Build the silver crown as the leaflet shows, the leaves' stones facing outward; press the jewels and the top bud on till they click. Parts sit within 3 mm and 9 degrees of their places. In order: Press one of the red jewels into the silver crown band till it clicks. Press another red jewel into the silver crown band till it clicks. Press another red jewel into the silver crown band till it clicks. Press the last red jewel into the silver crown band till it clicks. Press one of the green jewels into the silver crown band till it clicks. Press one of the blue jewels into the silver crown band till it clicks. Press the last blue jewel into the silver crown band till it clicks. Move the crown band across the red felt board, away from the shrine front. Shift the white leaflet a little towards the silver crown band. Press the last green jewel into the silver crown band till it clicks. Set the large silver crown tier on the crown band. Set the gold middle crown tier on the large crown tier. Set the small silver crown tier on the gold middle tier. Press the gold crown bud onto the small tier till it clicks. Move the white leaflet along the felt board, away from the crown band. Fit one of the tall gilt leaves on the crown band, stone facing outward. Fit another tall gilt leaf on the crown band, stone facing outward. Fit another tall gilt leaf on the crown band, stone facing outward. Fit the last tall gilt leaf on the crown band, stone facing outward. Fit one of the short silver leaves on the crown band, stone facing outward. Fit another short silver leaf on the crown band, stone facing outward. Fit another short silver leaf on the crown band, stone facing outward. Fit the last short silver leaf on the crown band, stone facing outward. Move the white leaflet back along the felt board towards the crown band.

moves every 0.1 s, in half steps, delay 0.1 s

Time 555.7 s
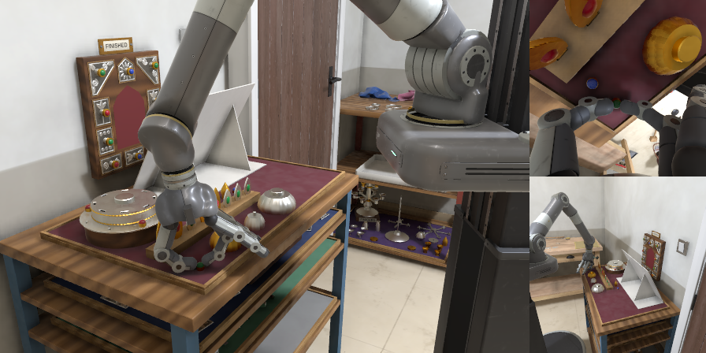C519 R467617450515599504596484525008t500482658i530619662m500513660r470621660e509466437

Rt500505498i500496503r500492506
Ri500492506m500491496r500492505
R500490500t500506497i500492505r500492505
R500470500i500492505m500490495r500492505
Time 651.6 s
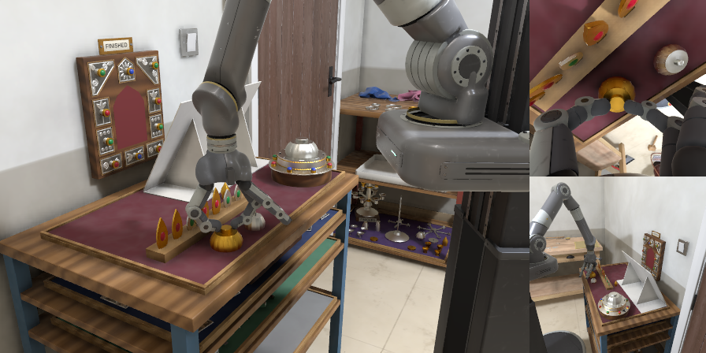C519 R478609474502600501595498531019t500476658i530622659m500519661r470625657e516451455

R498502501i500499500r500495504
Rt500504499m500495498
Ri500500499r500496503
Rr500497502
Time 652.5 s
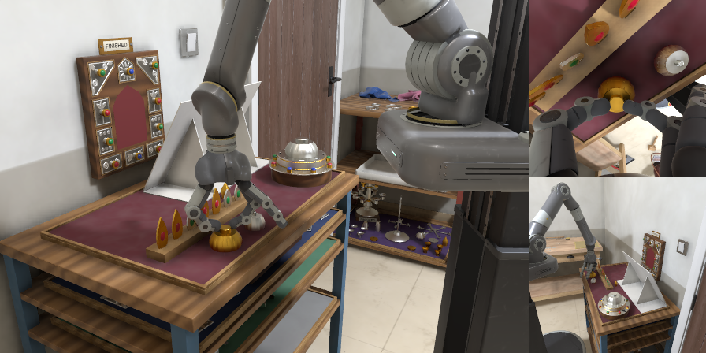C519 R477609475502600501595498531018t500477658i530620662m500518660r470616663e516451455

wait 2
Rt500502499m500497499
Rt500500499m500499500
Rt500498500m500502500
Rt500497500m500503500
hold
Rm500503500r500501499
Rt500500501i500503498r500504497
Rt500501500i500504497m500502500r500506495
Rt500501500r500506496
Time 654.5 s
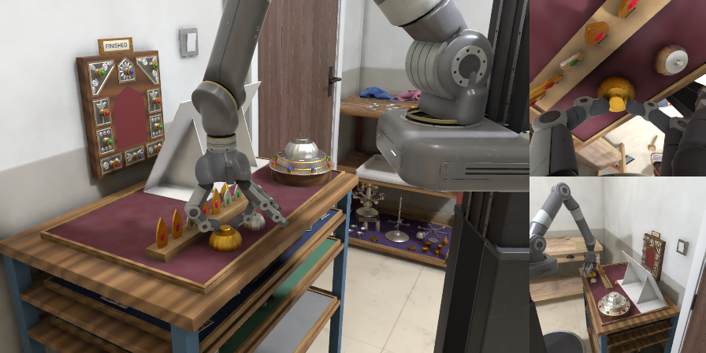C519 R477609475502600501595498531021t500476658i530624657m500521660r470620661e517451455

Rt500498500m500495500
Rt500501499i500499501m500495498
Rt500507496i500494505m500487493r500497503
Rt500514493i500493506m500480488r500493506
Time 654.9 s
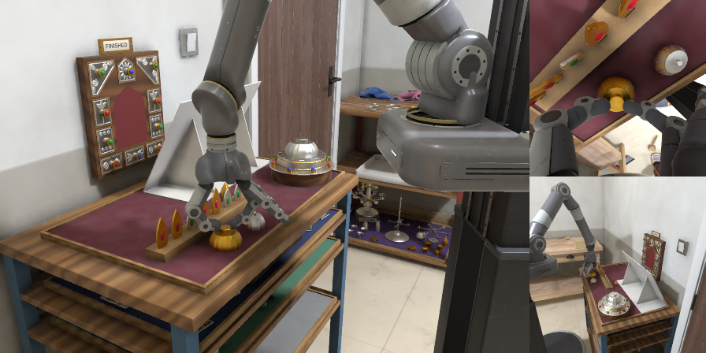C519 R478608475502600501595498531018t500477658i530624658m500518660r470625657e517451455

Rt500515492i500492506m500478486r500491508
Rt500516492i500492506m500477486r500492506
Ri500492506r500492506
Ri500492505m500476485r500493505
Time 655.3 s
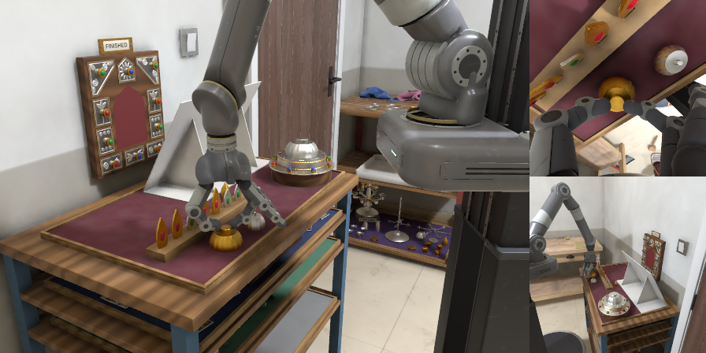C519 R478608475502600501595498531018t500477658i530615664m500518661r470616665e517451455

Ri500492505
R500502500i500492505
R500490500i500492505r500501499
R501470502i500492505
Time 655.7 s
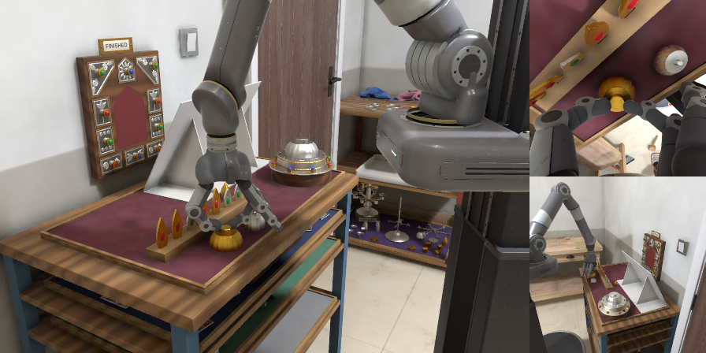C519 R478608475502600501595498531018t500478658i530606671m500519661r470606671e517451455

R508454516
R521444543
R533448569500502500500e545462543
R540458583e538468553
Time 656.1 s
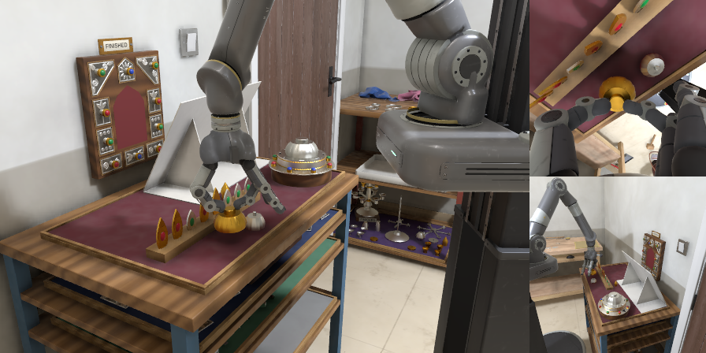C519 R481598481502600501595498531017t500478659i530598675m500518661r470603674e524445457

R542468588e531476547
R540472589500500500500e527482543
R540474589
R540474589500500500500
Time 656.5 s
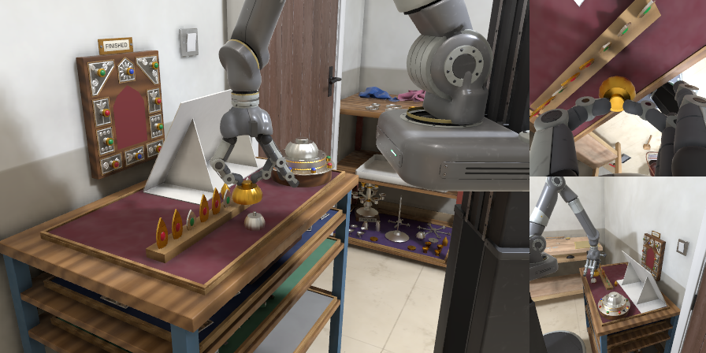C519 R490591501501600500595499530017t500478659i530598676m500518661r470603674e532439468

R542474588
R542474588500502500500
R540472589
R540472589
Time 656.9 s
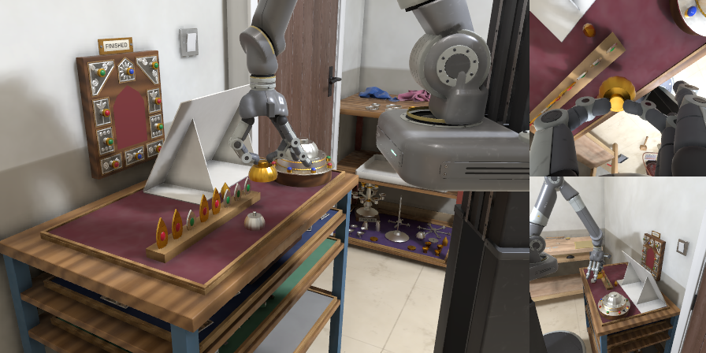C519 R499585521501600500596500530017t500478659i530598676m500518661r470603674e538436477

R541474591
R540474589
R540472589
R542474588
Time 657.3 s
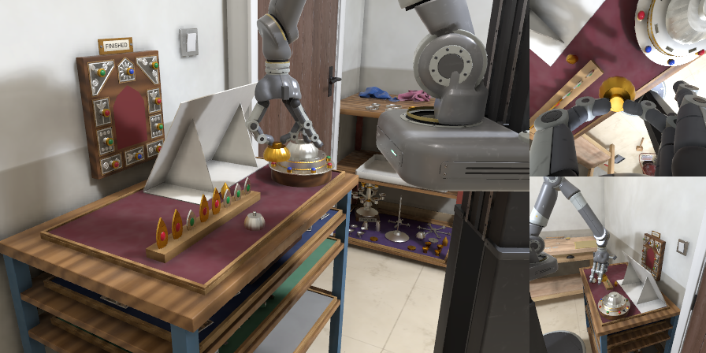C519 R508579541501600500596499530017t500478659i530598676m500518661r470603674e541436484

R542474588
R540474589501500502500
R540474589
R542472588500502500500
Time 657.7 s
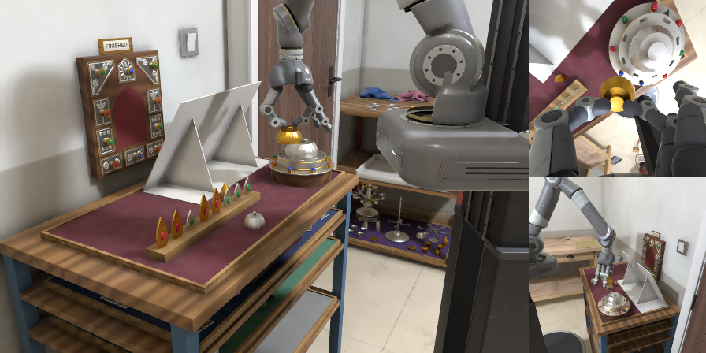C519 R516574559500600500596500530017t500478659i530598676m500518661r470603674e543437492

R541478587
R538488584e504518549
R530506568
R518526538
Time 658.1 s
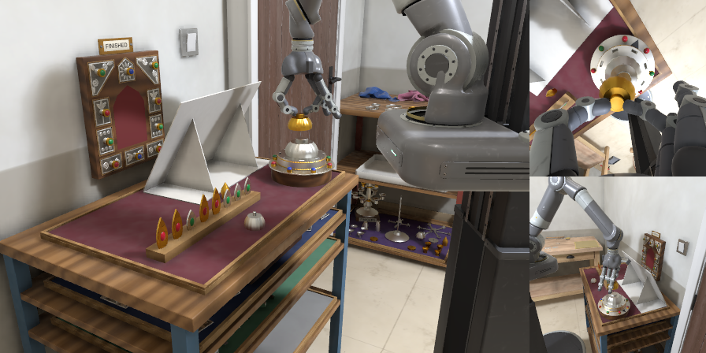C519 R526569580500600499596500529017t500478659i530598676m500518661r470603674e544440502

R506528513t500516490i500500499m500477486
R500514500
Ri500499500
Ri500497501
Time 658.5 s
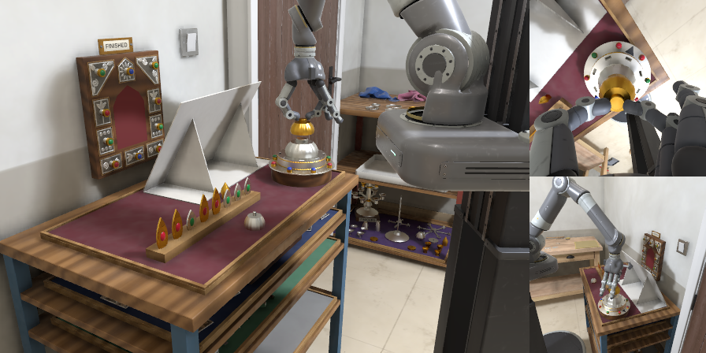C519 R528574584500600499596500529017t500478659i530597675m500518661r470603674e542443508

hold
R500504500
R500516500501500502500
R500522500
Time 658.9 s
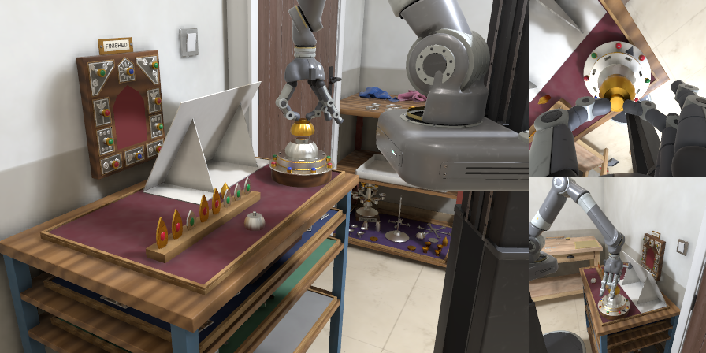C519 R528575584500600500596500529017t500478659i530595676m500518661r470603674e542443508

R500520500
R500516500
R499512498
R500508500
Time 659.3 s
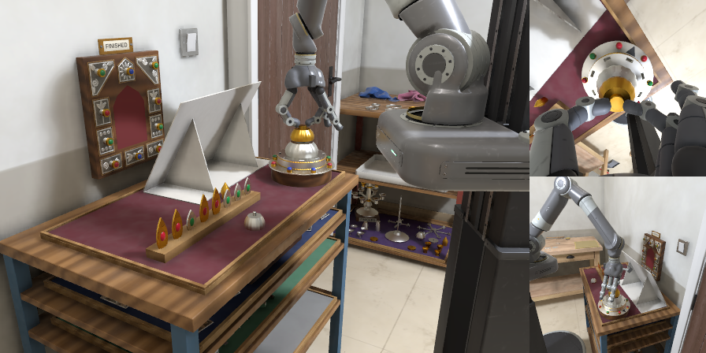C519 R528579584499600500596501529017t500478659i530595676m500518661r470603674e541445510

R500506500
R500504500
R500502500
hold
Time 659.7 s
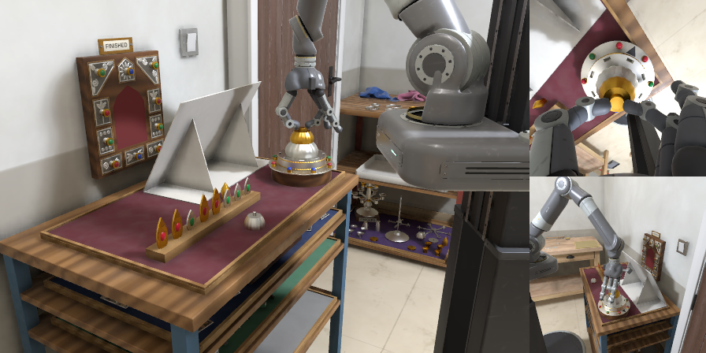C519 R528580584499600500596501529017t500478659i530595676m500518661r470603674e540446510

hold
Rt500513493m500482490r500504498
R500498500t500504498m500493497r500502499
R500496500t500499500m500501500r500499500
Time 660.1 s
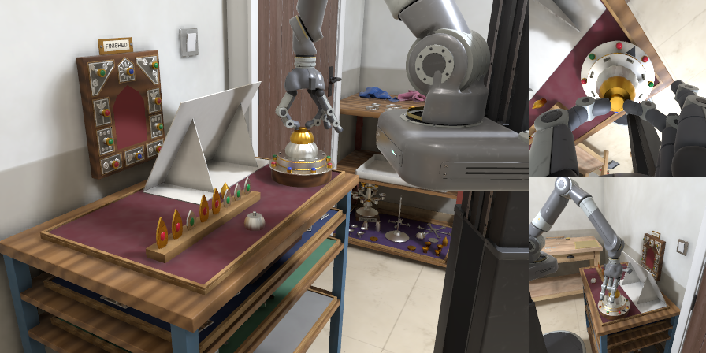C519 R528581584499600500596501529017t500478659i530595676m500518661r470604673e540446511

R500494500t500498500m500502500r500498501
Rt500496500m500504500
Rt500493500i500507497m500508500r500504498
Ri500516491r500513491
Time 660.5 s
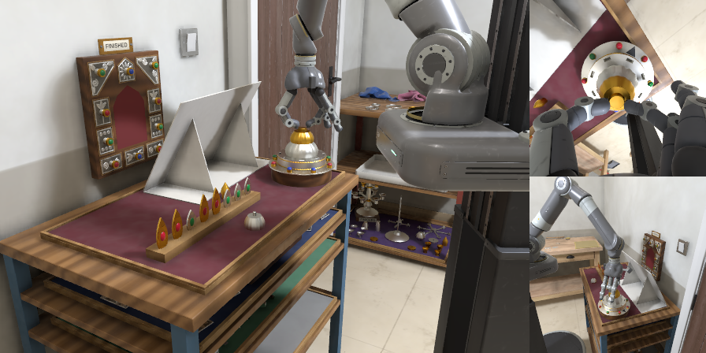C519 R528580584499600500596501529020t500476659i530595676m500520661r470603673e541446510

Rt500497499i500517491r500516488
Ri500516490r500513490
R499488498i500514490m500500499r500511491
R498462496500498500500i500511491
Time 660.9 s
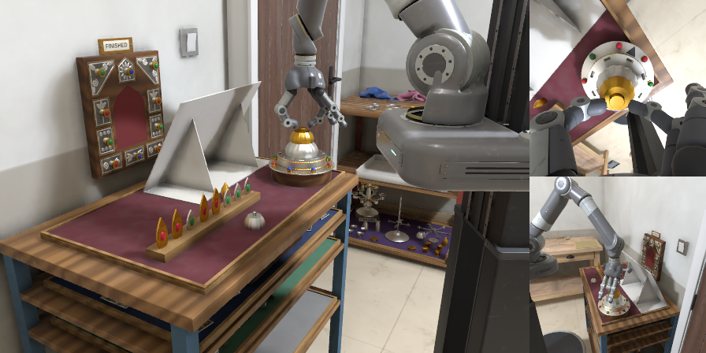C519 R528579584499600500596501529032t500471658i530614665m500526661r470619662e541446510

R490454474500492500500i500508493
R473476429499478498500r500502498
R458504398499468498500t500501500
R453522387500466500500i500501499r500501499
